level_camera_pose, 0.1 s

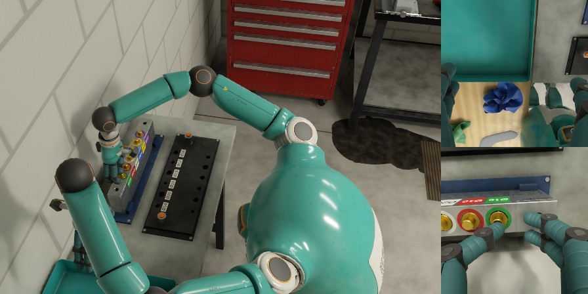R -330 1173 942, 0 100 -4, -19 -4 -98, 22, tips 0 -20 145, 12 18 147, -12 19 146. L -292 971 588, 0 100 0, 24 0 97, 126, tips 0 75 145, 12 -74 147, -12 -74 147. Base. Camera 1305, 0 74 67, 100 1 0
R418793485500600496481496402022t500500500i500500500m500500500 L427743397500600500524500597126t500500500i500500500m500500500 B500500500

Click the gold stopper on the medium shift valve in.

R418796485500600495481496402022i500500499
